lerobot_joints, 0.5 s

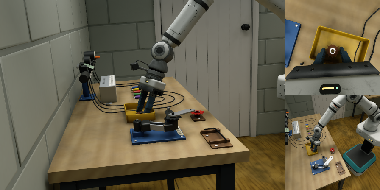R joints 17 48 91 30 19 131, 723 -165 20, 43 4 -90, 10 -100 0, 44. Torso joints 489. Camera 1099 828 352, -35 -91 -25, -93 37 -7
{"j1.pos": 17.1, "j2.pos": 48.2, "j3.pos": 91.0, "j4.pos": 30.1, "j5.pos": 19.5, "j6.pos": 130.6, "grip.pos": 40, "t1.pos": 488.9}

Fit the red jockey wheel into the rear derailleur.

{"j1.pos": 17.1, "j2.pos": 48.1, "j3.pos": 91.0, "j4.pos": 29.9, "j5.pos": 19.6, "j6.pos": 130.8, "grip.pos": 49, "t1.pos": 488.9}
